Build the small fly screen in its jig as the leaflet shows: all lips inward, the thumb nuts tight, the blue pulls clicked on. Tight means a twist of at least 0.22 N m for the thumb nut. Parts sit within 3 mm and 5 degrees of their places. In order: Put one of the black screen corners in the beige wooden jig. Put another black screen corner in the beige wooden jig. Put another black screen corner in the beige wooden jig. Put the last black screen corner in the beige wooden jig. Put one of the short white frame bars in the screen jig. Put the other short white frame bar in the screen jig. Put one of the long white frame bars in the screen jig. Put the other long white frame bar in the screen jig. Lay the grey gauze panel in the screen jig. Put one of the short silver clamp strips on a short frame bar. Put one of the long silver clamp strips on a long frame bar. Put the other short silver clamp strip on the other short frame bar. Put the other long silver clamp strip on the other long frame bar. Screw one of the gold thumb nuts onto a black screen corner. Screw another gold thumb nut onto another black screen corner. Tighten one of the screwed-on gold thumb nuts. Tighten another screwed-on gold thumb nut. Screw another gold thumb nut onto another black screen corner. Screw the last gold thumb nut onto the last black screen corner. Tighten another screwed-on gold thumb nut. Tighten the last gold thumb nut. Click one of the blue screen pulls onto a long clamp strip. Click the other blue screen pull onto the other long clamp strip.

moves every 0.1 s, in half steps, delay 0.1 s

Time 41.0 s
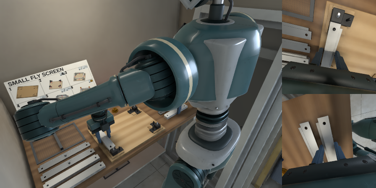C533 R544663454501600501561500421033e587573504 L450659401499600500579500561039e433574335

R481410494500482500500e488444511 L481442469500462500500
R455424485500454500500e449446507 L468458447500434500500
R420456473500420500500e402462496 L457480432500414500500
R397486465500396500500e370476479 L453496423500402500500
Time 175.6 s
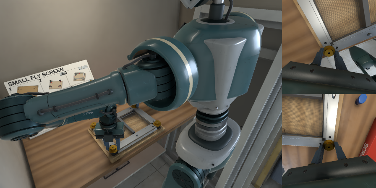C533 R486656459501600501416500554036e555594485 L464655381499600501600500501035e434562324

R500496500500404500500 L500494500500404500500
R500496500500382500500 L500494500500380500500e504508492
R500498500499376498500 L500498500500376500500
R500500500499374498500 L500500500500376500500
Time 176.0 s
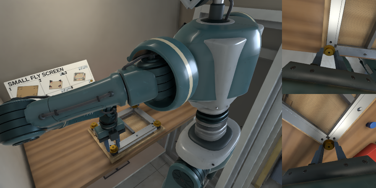C533 R486655459501600501402501481036e554589488 L464654381499600501571500570035e434564322

R500500500500374500500 L500502500500374500500
R500498500498376501500 L500500500500374500500e503508490
R500498500499376498500 L500500500500374500500
R500500500499374498500 L500500500500376500500
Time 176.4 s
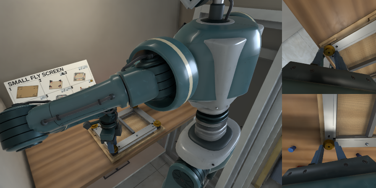C533 R486655459501600501454502411036e552584489 L464654381499600500489500599035e435567321

R500500500498374501500 L500500500500376500500
R500500500498376501500 L500500500500374500500e504508492
R500500500500376500500 L500500500500374500500
R500500500500374500500 L500500500501376502500
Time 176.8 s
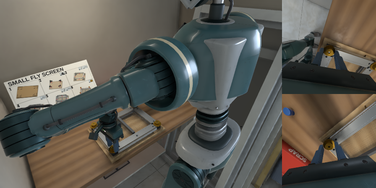C533 R486655459501600501541501409036e550580490 L464654381500600500415500553035e437569319

R500500500500374500500 L500500500501376502500e503504493
R500500500499376498500 L500500500500376500500
R500500500499376498500 L498500501500376500500
R498500501500376500500 L500502500500374500500
